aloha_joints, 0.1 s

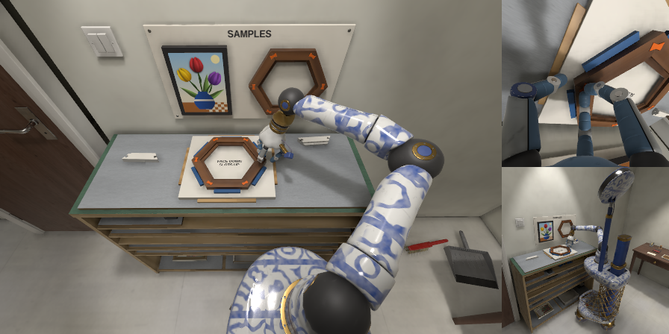R joints 45 72 90 98 -62 74 -39, 536 107 62, 1 28 -96, -1 96 28, 21, tips 0 -40 147, 7 3 144, -8 3 144. Torso joints 504. Base. Head 0 52. Camera 12 150 662, 62 0 -78, 0 -100 0
[0.782, 1.258, 1.563, 1.713, -1.088, 1.291, -0.686, 0.15, 0.000, -0.040, 0.147, 0.007, 0.003, 0.144, -0.008, 0.003, 0.144, 0.504, 0.000, 0.000, 0.000, -0.001, 0.900]

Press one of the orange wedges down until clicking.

[0.774, 1.265, 1.552, 1.716, -1.099, 1.289, -0.669, 0.14, 0.000, -0.040, 0.147, 0.005, 0.003, 0.145, -0.006, 0.003, 0.145, 0.503, 0.000, 0.000, 0.000, -0.003, 0.900]
